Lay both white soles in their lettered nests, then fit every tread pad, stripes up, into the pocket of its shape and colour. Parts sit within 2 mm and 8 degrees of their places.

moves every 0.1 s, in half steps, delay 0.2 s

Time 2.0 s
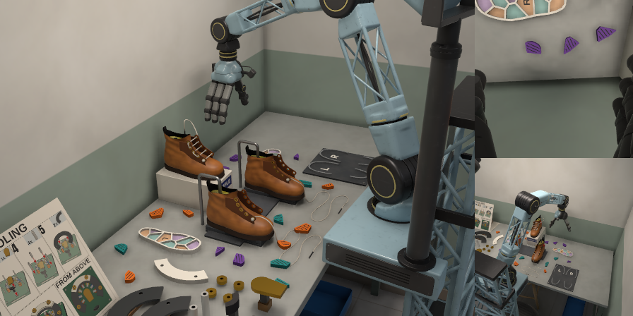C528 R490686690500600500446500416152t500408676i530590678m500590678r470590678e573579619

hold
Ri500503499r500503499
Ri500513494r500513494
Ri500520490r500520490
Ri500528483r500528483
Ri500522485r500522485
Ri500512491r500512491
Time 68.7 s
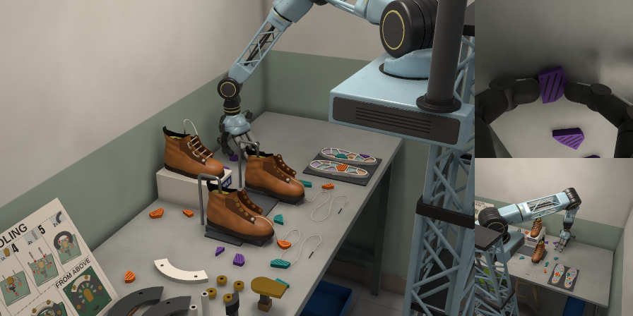C528 R493741703504600496572495431022t500474659i530621660m500520661r470621660e561581688

Rt500502498i500501499m500495497r500501499
Ri500496503r500497503
Rt500504498i500494505m500494497r500494505
Ri500494505r500494505
Ri500497502r500494504
Ri500497502r500496503
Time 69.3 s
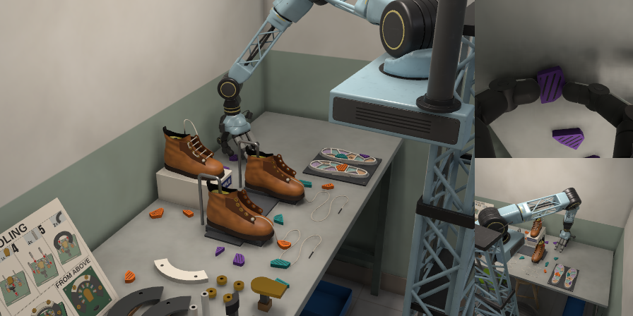C528 R493741703504600496572495431022t500474658i530615665m500519660r470617664e561581688

Rr500497502
R501498502i500497502r500496503
R507492501500506500500t500503499m500495498r500498501
R516482500500514500500r500500499
R539468501500536500500i500500499m500496498r500503498
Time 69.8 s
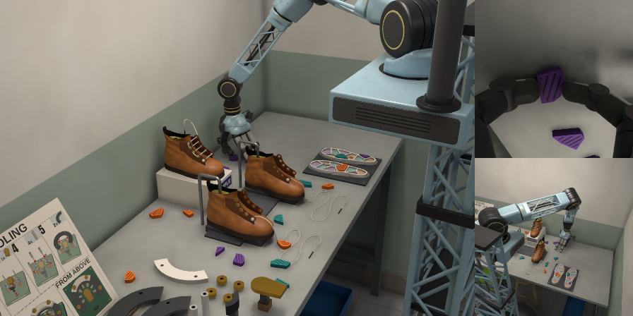C528 R493740703504600496572495431022t500474658i530611668m500519660r470610669e561581688

R564458504500558500500i500501499r500499500e541438507
R587458504500576500500i500501499r500498501
R600466504498586501500r500501499
R602478503498592501500m500496499r500501499
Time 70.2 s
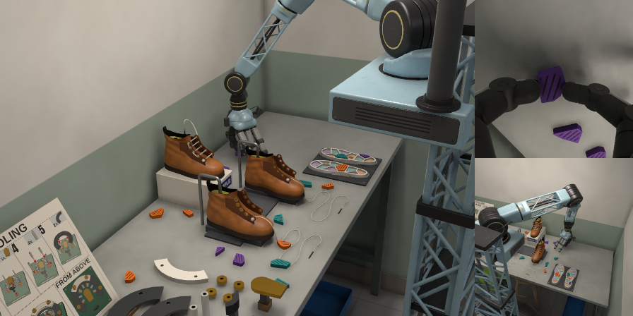C528 R503734704503600496547495412022t500474658i530610668m500519660r470610668e568568688

R603490505500592500500t500502499i500501499r500502499
R603498505500592500500r500501499
R604500502499592498500i500502499
R604500502497592499500
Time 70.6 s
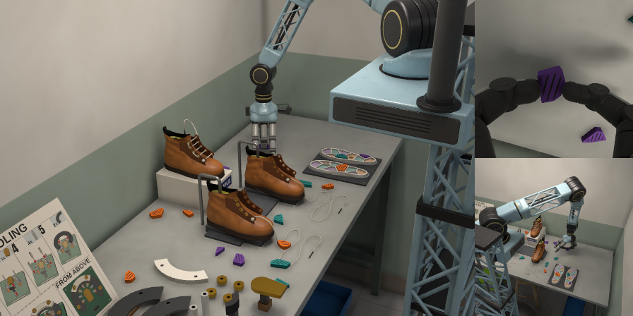C528 R525730705499600496482496402022t500474658i530610668m500519661r470611668e574556687

R605500504499592498500i500501499r500501499
R603500505499590498500
R601500501500590500500
R602502503500592500500
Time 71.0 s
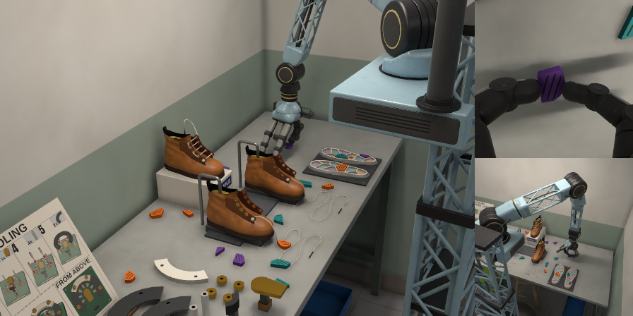C528 R547730705497600497424495435022t500474658i530612667m500519661r470612667e579550687

R602504503499590498500
R591508502499580498500
R576510501500568500500
R551510501500544500500
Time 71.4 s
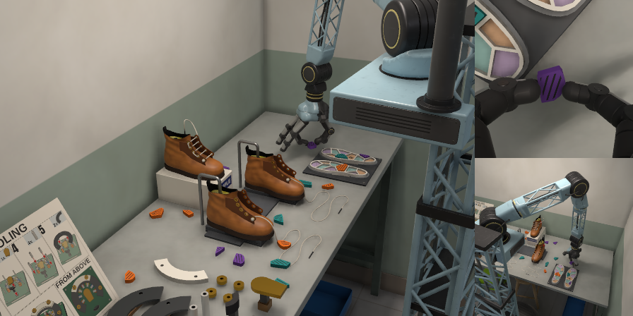C528 R568730706496600499400496496022t500474658i530612666m500519661r470612666e587548688

R528508501500524500500
R509504500
hold
hold
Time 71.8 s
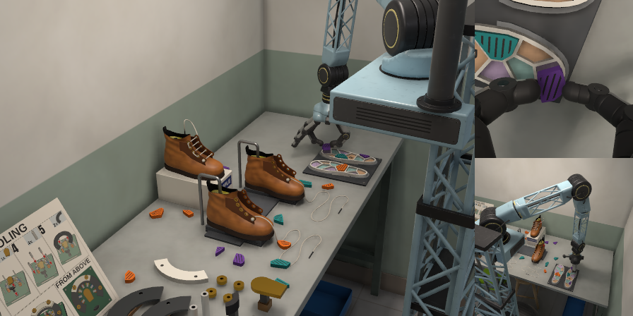C528 R577732706495600501403495525022t500474658i530612666m500519661r470612666e591549689

R500504500504500500500
R500510500507502501500
R499512498
R500508500
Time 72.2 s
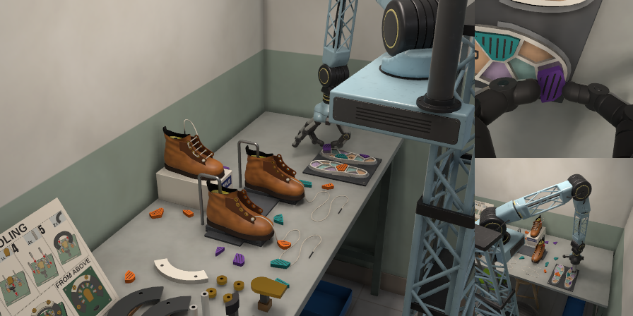C528 R577733706495600503403495525022t500474658i530612666m500519661r470612666e589550689

R500506500
R500508500
R500508500
R500508500
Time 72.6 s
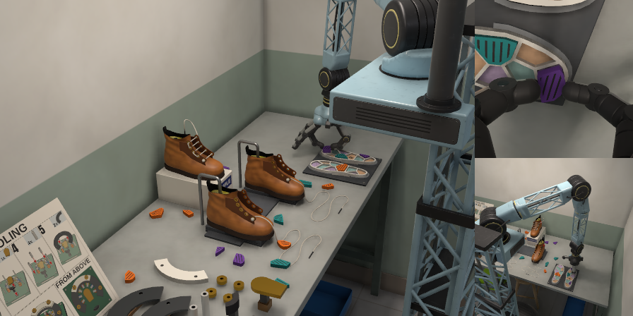C528 R577735706495600504404494526022t500474658i530612666m500519661r470612666e588551689

hold
hold
hold
Rt500501500m500498499
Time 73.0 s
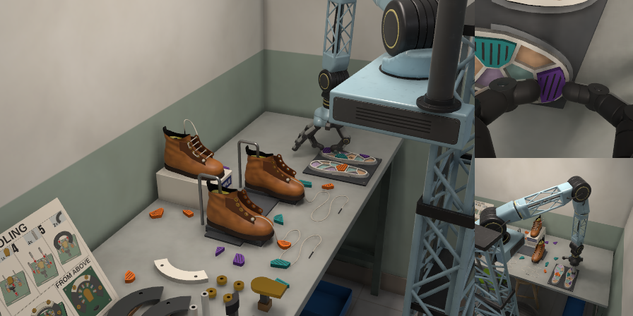C528 R577736706495600504404494526022t500474658i530612666m500519661r470612666e588552690

R500502500t500499500m500499500
Rm500501500
Rt500499500
Rt500498500m500502500
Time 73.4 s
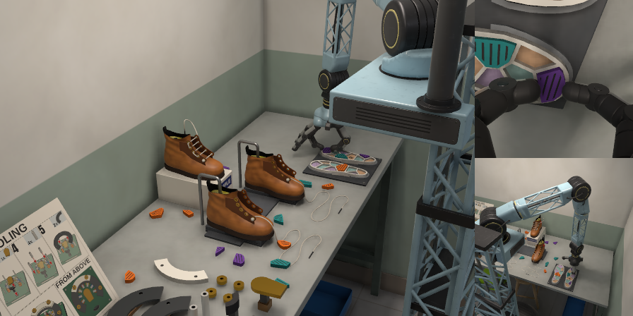C528 R577736706495600504404494526022t500473658i530612666m500519661r470612666e588553690

R500496500t500498500m500502500
R499488498t500494501i500501499m500506500r500501499
R499476498t500494500i500506496m500509500r500506496
R494460494t500496499i500509493m500507499r500509493
R485442485500502500500t500500499i500509493r500509493
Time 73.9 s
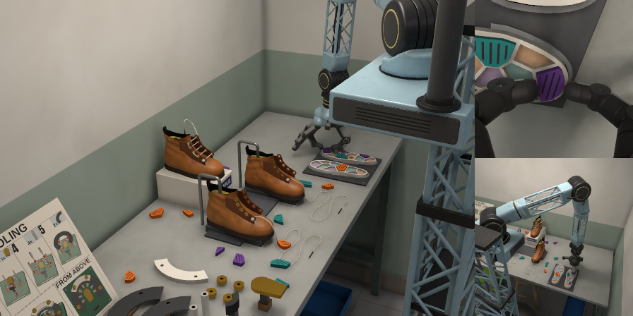C528 R577735706495600504404494526030t500470659i530613666m500523661r470613666e588550689

R463430461500506500500i500507495r500507495
R440422437500510500500i500504497r500504497
R423418415500520500500i500502498r500502498
R418418401500528500500i500501499r500501499
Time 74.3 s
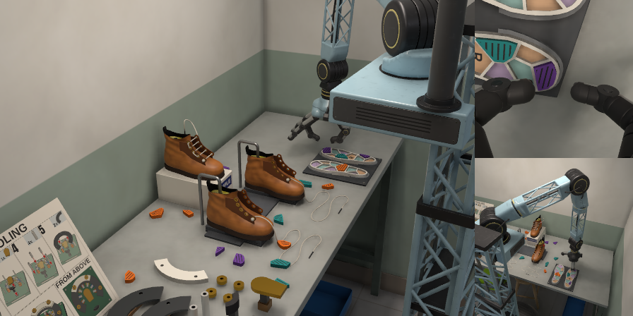C528 R572722701495600504404494529037t500468657i530623658m500528660r470623658e581536682

R422426392497536499500
R428436391497542499500
R435452390497548499500
R441468389498554501500
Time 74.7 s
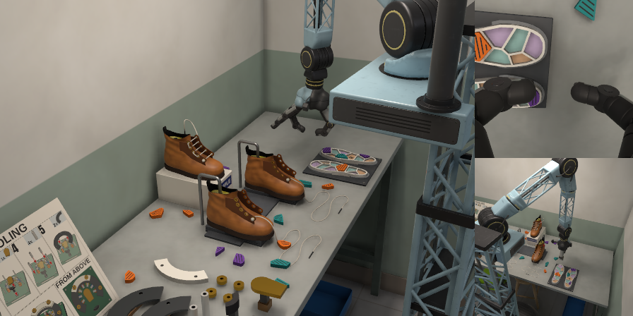C528 R556706680496600505413494549036t500469658i530625657m500529660r470625657e562520665

R446486386498558501500
R452496385498560501500
R456500383498560501500e443502459
R462502382498562501500e452506467
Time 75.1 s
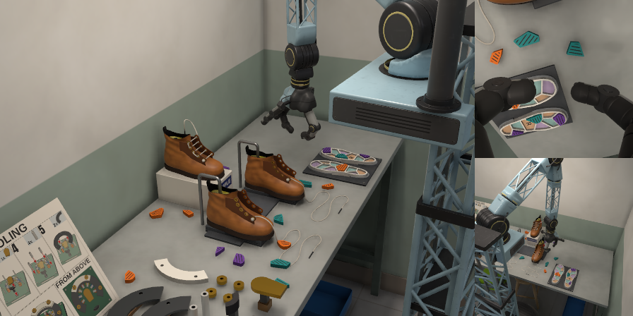C528 R544700656498600506440494580036t500469658i530625657m500529660r470625657e546515651

R467502379497564502500e457510471
R471502377497562502500e461514476
R476506374498560501500
R480516374498558501500
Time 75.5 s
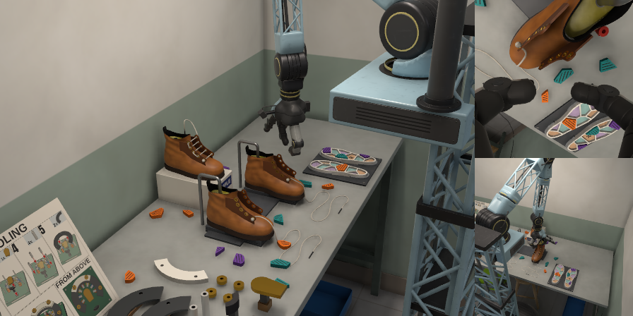C528 R536700631500600506482494598036t500469658i530625657m500529660r470625657e536517644

R483530374498554501500
R486544375497550502500
R489552381497542502500
R491554388499536503500
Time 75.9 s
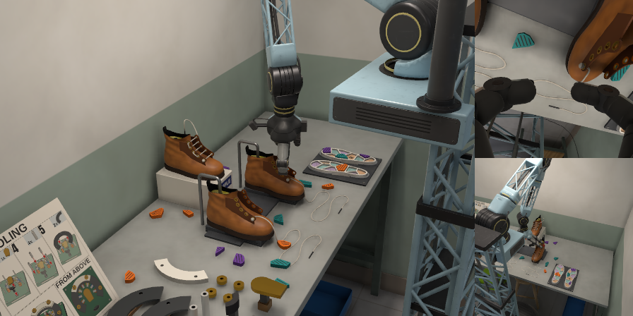C528 R532705605503600506524494597036t500469658i530625657m500529660r470625657e525531645

R491558393499528503500
R492562395498522501500
R495564400498518501500
R497566417498512501500
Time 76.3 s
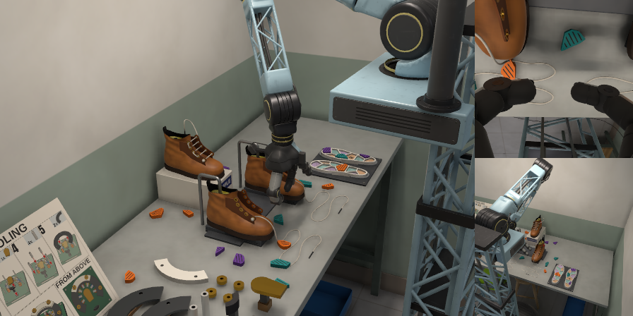C528 R530716581503600505547494588036t500469658i530625657m500529660r470625657e511557644

R500568438498506501500e465608478
R499562469e483588489
R500552488
R502536499
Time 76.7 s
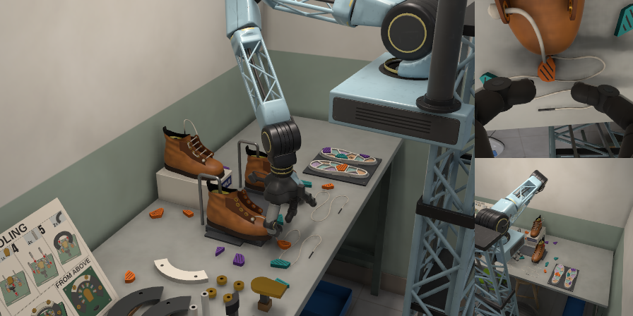C528 R530731565504600504554495584036t500469658i530625657m500529660r470625657e502579638

R500524500
hold
hold
R501500502
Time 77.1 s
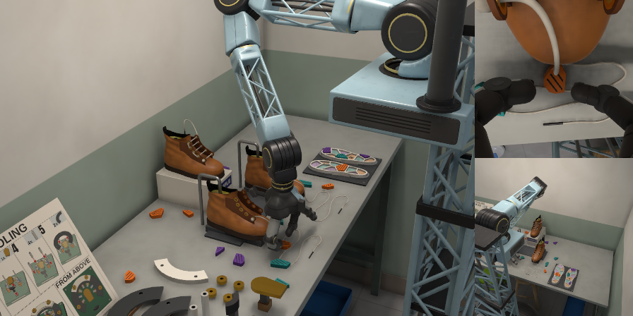C528 R530738565503600504554495584036t500469658i530625657m500529660r470625657e502585638

hold
hold
R500502500
R500508500t500504500m500496500
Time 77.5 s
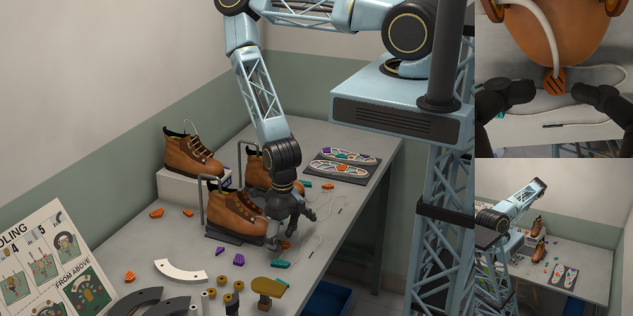C528 R530738565503600504554495584036t500469658i530625657m500529660r470625657e502585639

R501514502t500505500m500495500
R501512502m500495500
R501508502t500504500m500495500
Rm500495500
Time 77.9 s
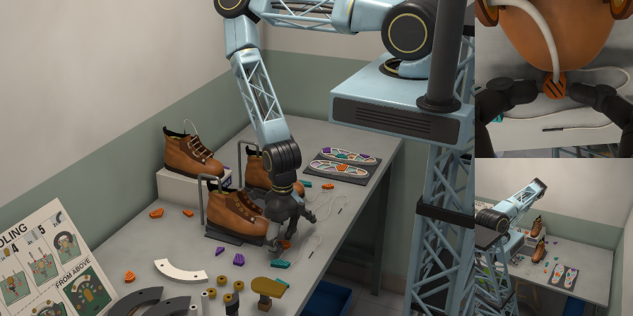C528 R530740565503600504554495584028t500473658i530625657m500524660r470625657e502587639

Rt500503500m500495500
Rt500503500m500495500
Rt500504500m500495500
Rt500500499m500499499
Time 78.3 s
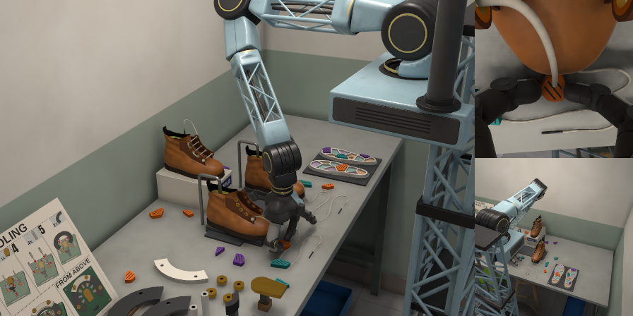C528 R530740565503600504554495584020t500476658i530625657m500519660r470625657e502587639

Rt500501499i500496503m500496498r500496503
Rt500502498i500493506m500495497r500493506
Rt500503499i500493506m500495498r500493506
Ri500492506r500492506
Ri500492506r500492506
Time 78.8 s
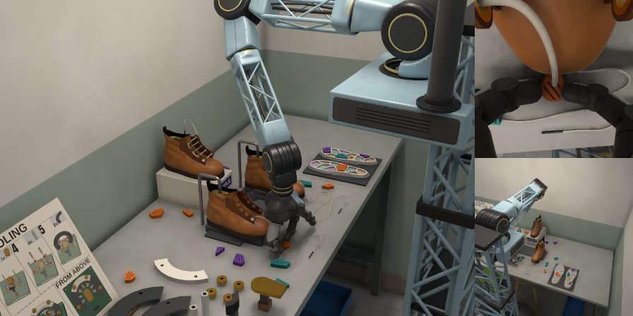C528 R530740565503600504554495584019t500476658i530619661m500518659r470619661e502587639

Ri500492506r500492506
Ri500492505r500492505
Ri500492505r500492505
R507492508m500496499
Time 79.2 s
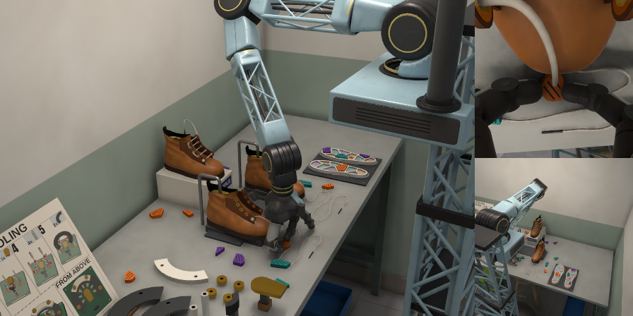C528 R530740565503600504554495584018t500476658i530610668m500518660r470610668e502587639

R518482520t500502499m500497499
R541470548501498502500i500500499r500500499
R563462577500494500500i500503498r500502498
R578460603500490500500i500504498r500504498
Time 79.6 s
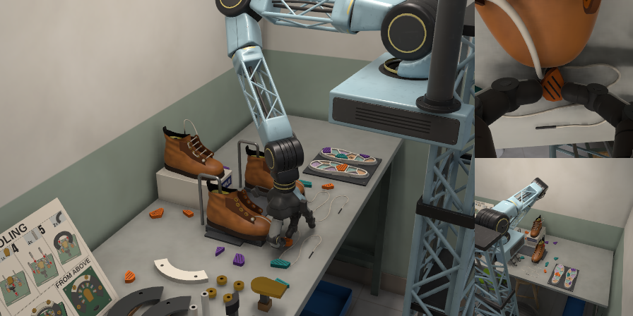C528 R534737570503600504553495585018t500476658i530604671m500518660r470604671e505584643

R581466617500484500500i500505498m500498499r500505498
R575480623502480499500i500503498r500504498
R566492623502476499500i500502498
R561498619502472499500r500502499
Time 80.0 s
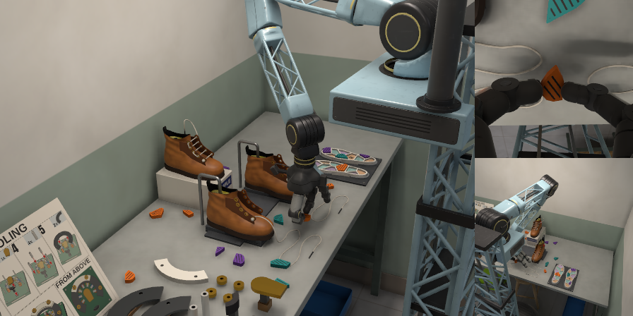C528 R550730593502600504544496590018t500476658i530610669m500518660r470610669e521572660

R561498615502470499500i500502499r500502499
R557498612502468499500i500502499
R553500612502466499500r500501499
R548500611502466499500
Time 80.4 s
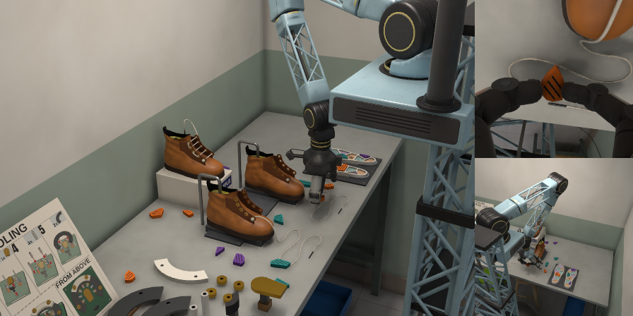C528 R562730618501600505523495597018t500476658i530612667m500518660r470612667e537563671

R547500609502466499500
R546498605499464498500
R548498604500464500500
R551498600502466499500
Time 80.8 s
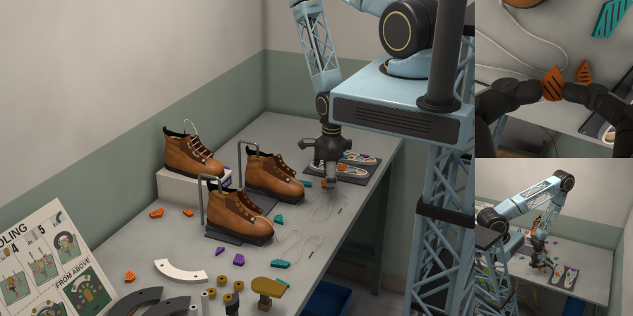C528 R572730640500600504497496600018t500476658i530612667m500518660r470613666e551554677

R557500594502468499500
R559500591502470499500
R566500589502472499500
R574498585502476499500
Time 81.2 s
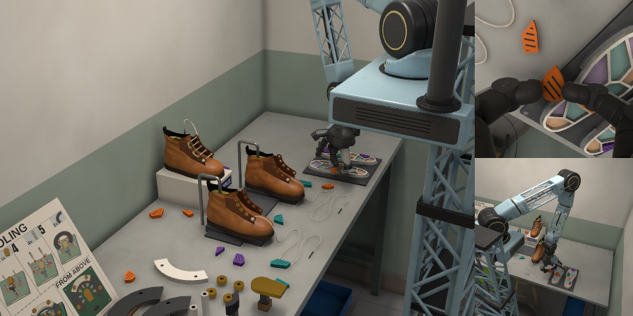C528 R584730661498600504473495596018t500476658i530612667m500518660r470613666e566549682

R581500581500480500500
R589502574500484500500
R592504568500486500500
R578506550502492499500
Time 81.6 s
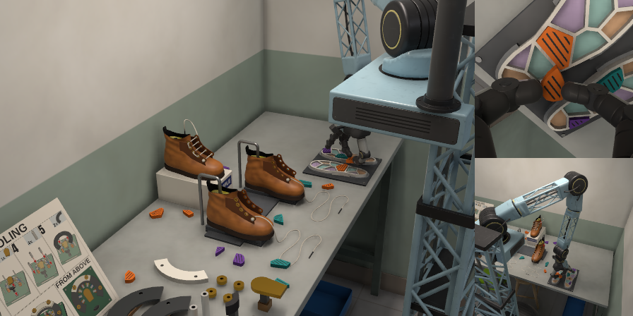C528 R600730678498600504458495591018t500476658i530612667m500518660r470613666e587547687

R558508534502496499500
R529508516
R510506506
R501504502
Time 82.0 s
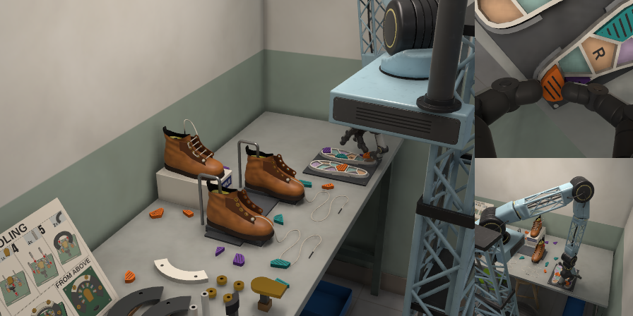C528 R613732686498600504454495589018t500476658i530612667m500518660r470613666e602548689

hold
R499500498500500500500
R499500498
hold
hold
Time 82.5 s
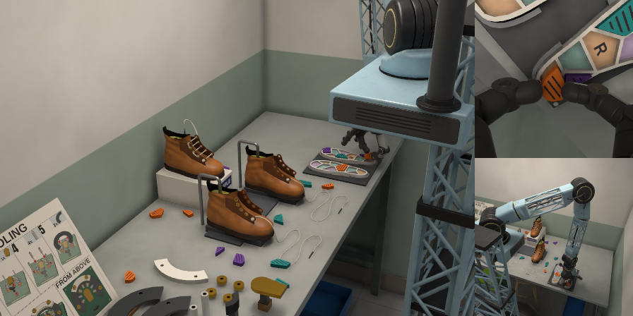C528 R613732686498600504454495589018t500476658i530612667m500518660r470613666e602548690

R499506498
R501510497
R501512497
R500508500
R500506500
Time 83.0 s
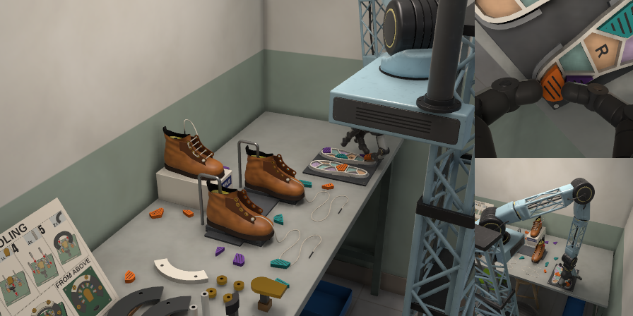C528 R613734686498600504454495589018t500476658i530612667m500518660r470613666e602550690

R500506500
R500508500
R500506500
R500504500
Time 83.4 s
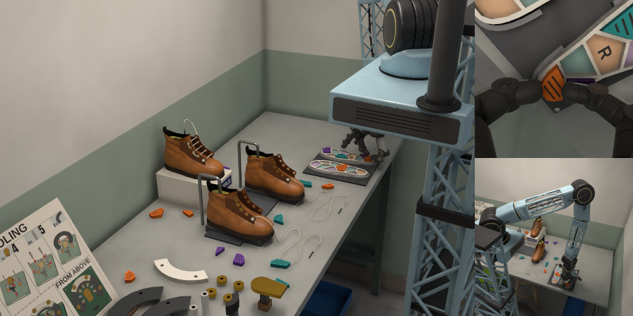C528 R613735686498600504454495589018t500476658i530612667m500518660r470613666e602552691

hold
hold
R500502500t500501500
Rm500499500
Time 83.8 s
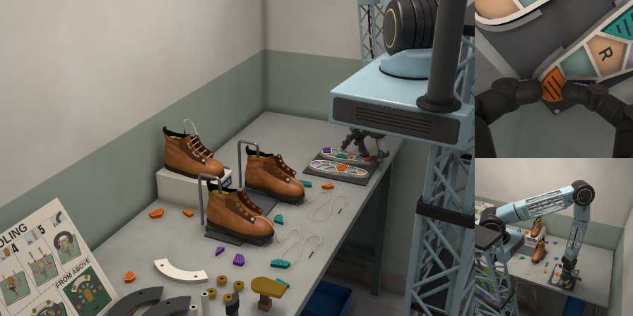C528 R613736686498600504454495589018t500476658i530612667m500518660r470613666e601552691

Rt500499500m500501500
hold
Rt500499500
R500500500t500498500m500502501
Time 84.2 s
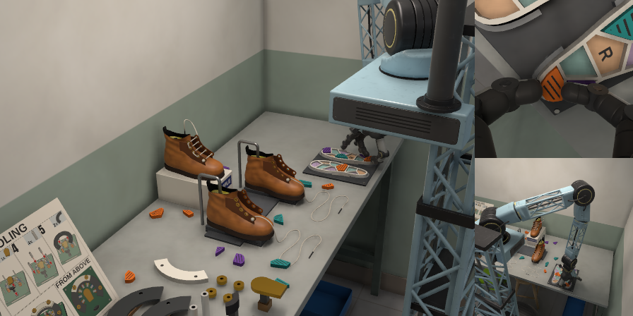C528 R613736686498600504454495589019t500476658i530612667m500518659r470613666e601552691

R500494500t500496500m500505501
R500486500t500493500i500504497m500511501r500504497
R493478499500502500500t500491501i500508494m500513501r500508494
R478474498500508500500t500494500i500510493m500509500r500509493
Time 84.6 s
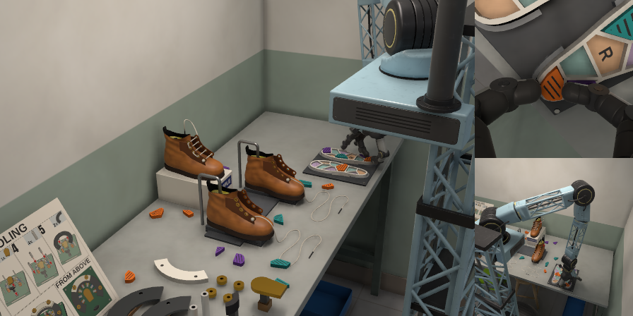C528 R613735686498600504454495589024t500473658i530612667m500521660r470613666e602551690

R443480497500522500500i500508494r500507494
R409488498498536501500i500505496r500505496
R379494496500546500500i500502498
R366498494500554500500i500501499
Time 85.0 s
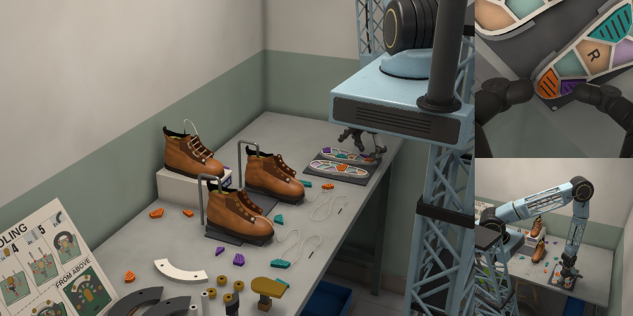C528 R606731685498600505464495593041t500467658i530623659m500531660r470622659e594546688

R357500494500556500500i500501499
R358500496500556500500i500503497
R357500494500556500500
R358500492500556500500
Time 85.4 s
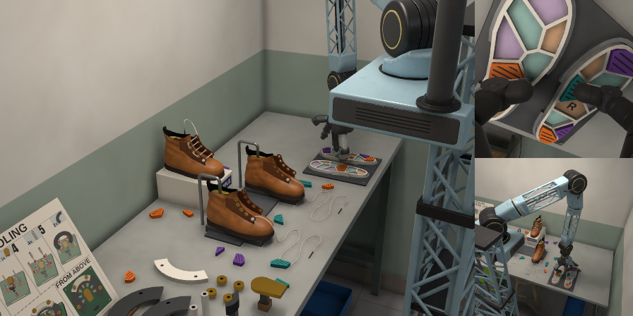C528 R578731685500600505503495600042t500466658i530622659m500531660r470624657e570546682

R358498492501556502500i500504497
R360498495501556502500
R365500495500554500500i500502498
R369500495500552500500
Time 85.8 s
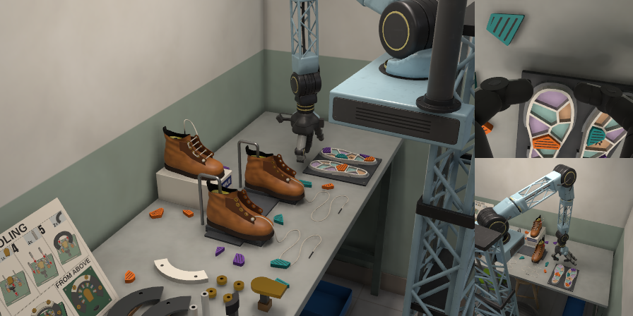C528 R548730683502600504543495590042t500466658i530624658m500531660r470624657e545546671

R372500496500550500500
R377502497500548500500
R376508495500548500500
R374516495502548499500
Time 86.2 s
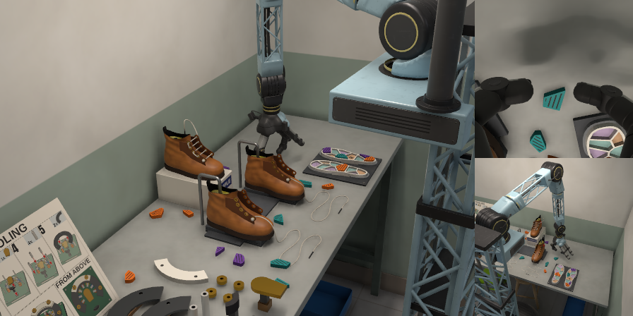C528 R521731683504600503574495567042t500466658i530625657m500531660r470624657e522549653

R376520495503548501500e413556409
R387524494503546501500e430560422
R409524498500538500500
R442522498500522500500
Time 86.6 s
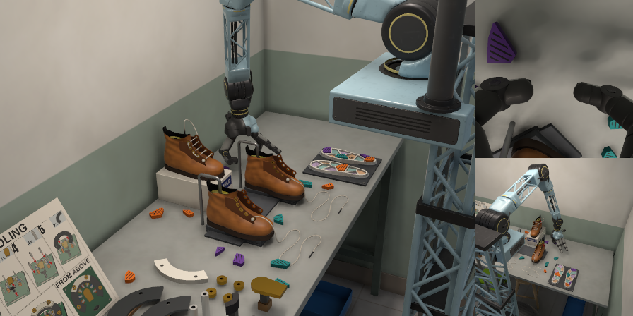C528 R495734682505600501593495536042t500466658i530625657m500531660r470624657e503561634

R472514499501510502500
R493506499
hold
R500500500
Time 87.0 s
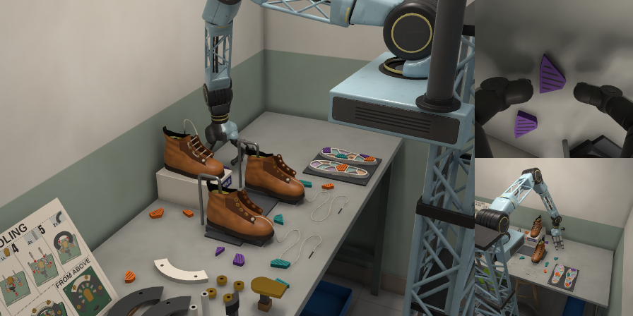C528 R484738681505600501598495521042t500466658i530625657m500531660r470624657e499567629

hold
R501502502t500504500m500497500
R503510501t500506500m500495500
R501516502m500495500
